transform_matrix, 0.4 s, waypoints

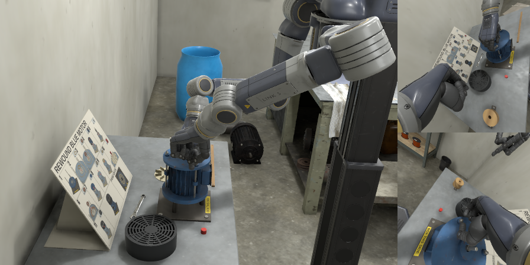R 398 52 200, 0 1 -100, 14 99 1, 9, tips 17 30 106, 18 64 108, 6 43 74, -10 40 66, -22 39 59. L 409 294 324, 0 0 -100, -71 71 -1, 0, tips 21 -44 80, 17 -48 125, 6 -44 74, -10 -40 66, -22 -39 59. Base. Camera 406 1308 898, -1 -90 -43, -100 -2 5
right matrix: -0.989 0.145 -0.003 0.398 0.145 0.989 0.008 0.052 0.004 0.008 -1.000 0.200; gripper: 0.009; thumb: 0.017 0.030 0.106; index: 0.018 0.064 0.108; middle: 0.006 0.043 0.074; ring: -0.010 0.040 0.066; little: -0.022 0.039 0.059
left matrix: -0.708 -0.706 0.004 0.409 -0.706 0.708 -0.004 0.294 0.000 -0.005 -1.000 0.324; gripper: 0.000; thumb: 0.021 -0.044 0.080; index: 0.017 -0.048 0.125; middle: 0.006 -0.044 0.074; ring: -0.010 -0.040 0.066; little: -0.022 -0.039 0.059
base: 0.000 0.000 0.000

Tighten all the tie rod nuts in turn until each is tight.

right matrix: -0.988 0.153 0.003 0.396 0.153 0.987 0.040 0.053 0.003 0.040 -0.999 0.192; thumb: 0.016 0.030 0.107; little: -0.021 0.040 0.059
left matrix: -0.708 -0.706 0.004 0.409 -0.706 0.708 -0.003 0.294 0.000 -0.005 -1.000 0.324; thumb: 0.021 -0.044 0.081; middle: 0.006 -0.044 0.075; ring: -0.010 -0.040 0.067; little: -0.022 -0.039 0.060
